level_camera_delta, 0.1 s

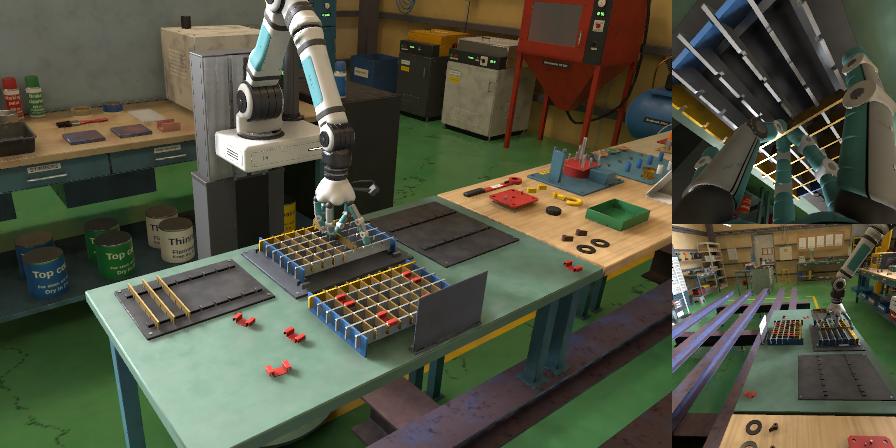R 14 639 1365, 0 100 -2, -80 -2 -60, 2, tips 0 -8 147, 96 -31 142, 7 8 147, -6 8 147, -95 -31 141. Base. Camera 703, 1 41 91, 100 -3 0

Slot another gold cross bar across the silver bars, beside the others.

R498504499500500500498t500504497i501500500m496496497r504496497l499500500
